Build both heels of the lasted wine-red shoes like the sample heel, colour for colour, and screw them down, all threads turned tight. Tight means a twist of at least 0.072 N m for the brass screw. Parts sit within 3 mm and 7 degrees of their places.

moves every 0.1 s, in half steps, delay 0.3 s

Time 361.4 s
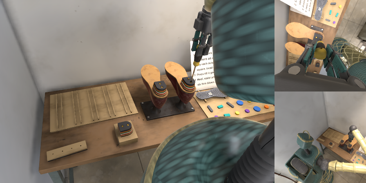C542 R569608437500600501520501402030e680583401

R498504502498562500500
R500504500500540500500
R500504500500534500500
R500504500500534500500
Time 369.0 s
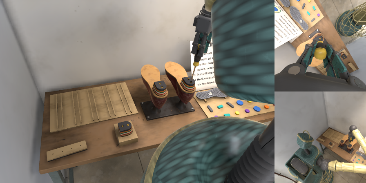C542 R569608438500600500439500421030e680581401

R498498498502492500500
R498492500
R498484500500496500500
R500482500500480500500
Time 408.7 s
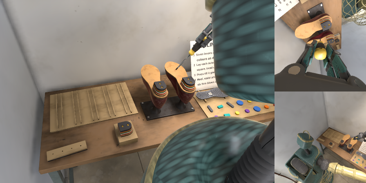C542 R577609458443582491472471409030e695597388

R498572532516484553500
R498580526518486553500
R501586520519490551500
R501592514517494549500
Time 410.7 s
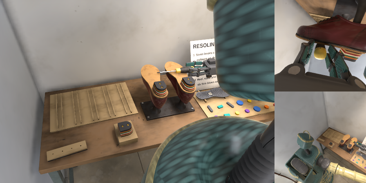C542 R577659472401507488512493401046e697614385

R496498498504498468500
R494498498507498456500
R492494495509496451500
R490496497509496451500
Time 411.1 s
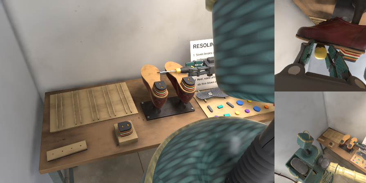C542 R577660472402516487512493401046e698613385

R490496497507498450500
R492498497508498448500
R492498497510498449500
R490498499510498449500
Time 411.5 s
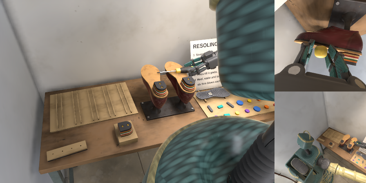C542 R576659472414550487512495401046e698610385

R492498499508498448500
R494498500508498448500e465480542
R494500498508498448500
R494502498507500450500
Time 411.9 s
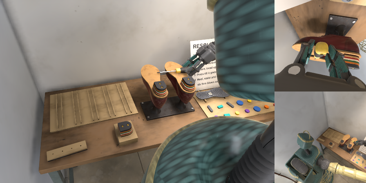C542 R574658472439579491512497401046e694605390

R492500499507500450500
R490498497508498448500
R492498495507498458500
R494500496504498470500
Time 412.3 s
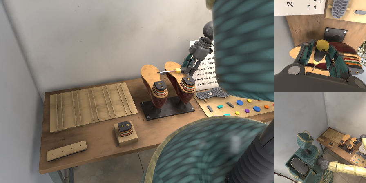C542 R573658472472596496511499401046e686599399

R498500498501500484500
hold
hold
hold
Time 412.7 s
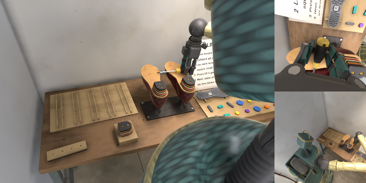C542 R572658472499600501512501401046e676592407

R496500498500498500500
R494500498500496500500
R494500498500496498500
hold
R496498498500498500500
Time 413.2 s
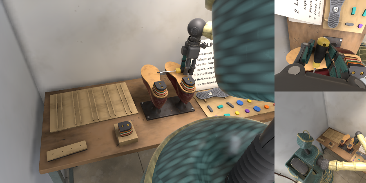C542 R571658472500600501512501401046e674592409

R498498498500498500477
hold
hold
hold
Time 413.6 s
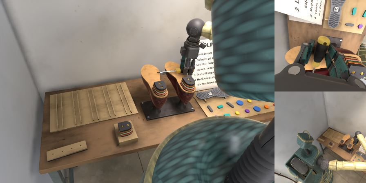C542 R571658471500600501514500401046e674591409

hold
R498490498
R498478498
R492456495
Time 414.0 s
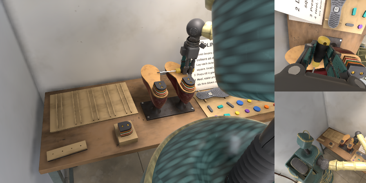C542 R571658471500600501514500401032e674591409

R485440491500498500500
R465438480500496500500
R444450466498496500500e473478516
R425470457498496500500e460478525
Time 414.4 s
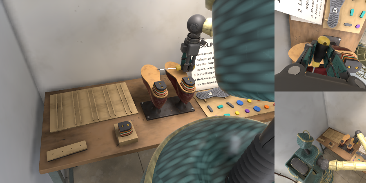C542 R570652471500600501515501401032e674590409

R413488450500496500500e452480531
R409496446e448482533
R408498444500498502500e444480532
R407498446500496502500e440478532
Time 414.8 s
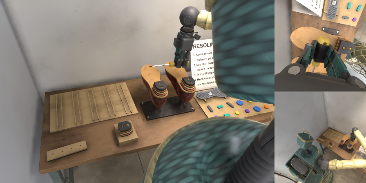C542 R557643463501600500518500402032e668584412

R407498446e434478532
R407498446500496502500e430480531
R409498446e428480529
R409498446500496500500e422478529
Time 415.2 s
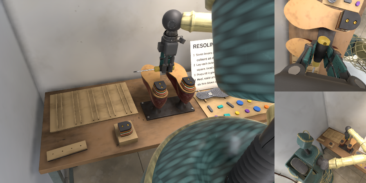C542 R536643451501600501520501402032e655579419

R407500448e418482528
R407500448498496502500e416482524
R407500446e414486522
R409500446500498502500e413484518
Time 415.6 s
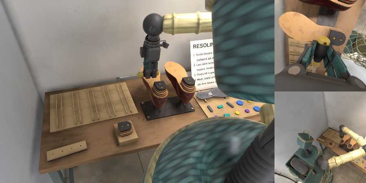C542 R516642439501600501523501403032e638574426

R409502448500496500500e409486516
R409510446e407490514
R409520446500498502500e405496512
R413528450502498502500e409504510
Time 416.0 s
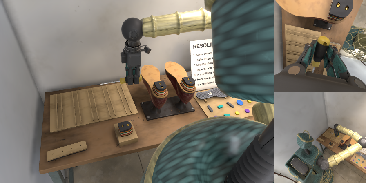C542 R496643427500600500525500403032e618571431

R417538450e407512508
R421550455500498502500e409520506
R425558457e414524504
R431566459500498502500e418530502
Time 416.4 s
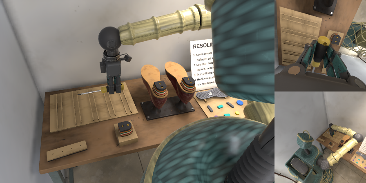C542 R477648415501600500527500404032e596569434

R434572461e420536501
R438578464e424540499
R442582468e428544497
R444582468e426546493
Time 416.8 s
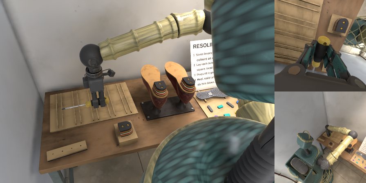C542 R460661405501600500528500404032e576574434

R446582468e428548491
R456578475e442548492
R467572482e454544493
R485562491e472536496
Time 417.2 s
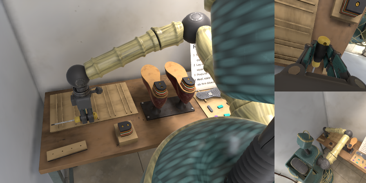C542 R447679397501600500528500404032e559584433

R494550498e486528499
R498536498e496524502
R500520502
R502514502
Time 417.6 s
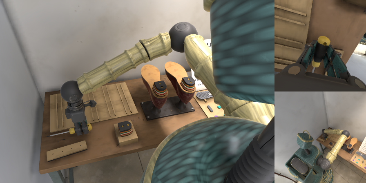C542 R441694394500600500528500404032e548593432

R502512500
R500510500
R500508500
R500504500
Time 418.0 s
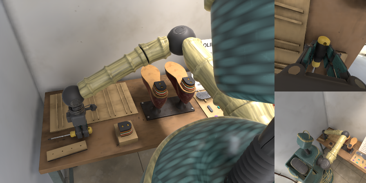C542 R441699394500600500528500404032e547597432

hold
R500500500
hold
hold
hold
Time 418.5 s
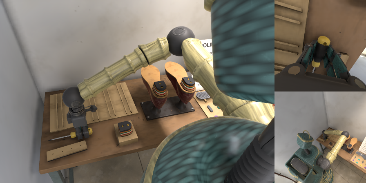C542 R441701394500600500528500404032e547597432

hold
hold
hold
R500502500500500500514
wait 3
R500494500
R500486500
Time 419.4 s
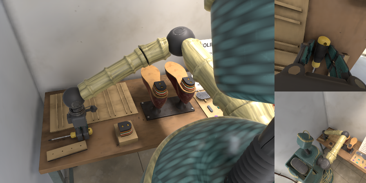C542 R441701394500600500528500404046e547598432

R500472500e504490500
R502454500e508482501
R502436500e510464499
R500418498e512452497
R498406498e510450495
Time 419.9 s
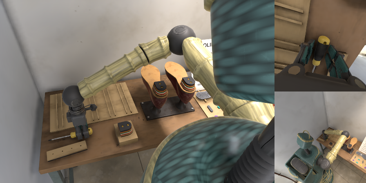C542 R441698394500600500528500404046e547596432

R500404500e514450495
R500404500e513450493
R500404500e511450491
R498402498e513450491
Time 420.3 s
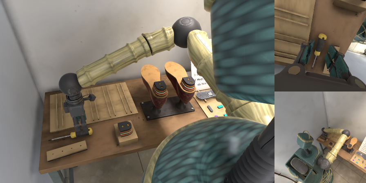C542 R441681394500600500528500404046e551586432

R498404498e513454491
R500412500500500498540e513458491
R500422500500500498540e509464491
R500436500500500500540
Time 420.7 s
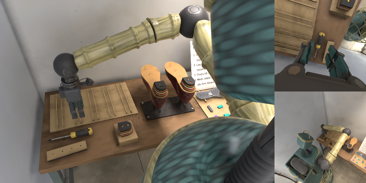C542 R441659394500600500528500404046e554575430

R498448500500500500540
R500464500500500500524
R500476500
R500488500
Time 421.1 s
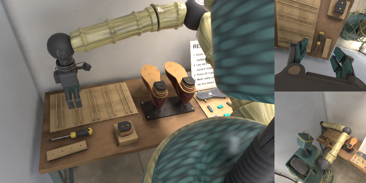C542 R441642394500600501528501404088e556567428

hold
hold
hold
hold
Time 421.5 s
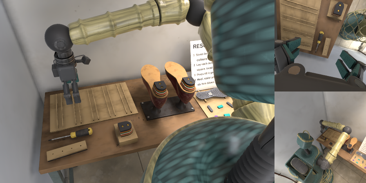C542 R442636394500600501528501404112e557563427

hold
hold
hold
hold
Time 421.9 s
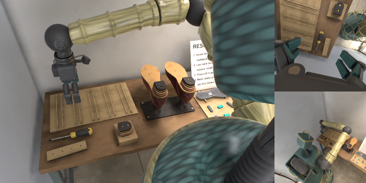C542 R441636394500600501528501404112e557563427

hold
hold
hold
hold
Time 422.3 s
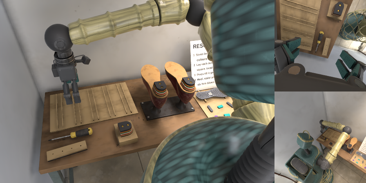C542 R441636394500600500528501404112e557563427

done
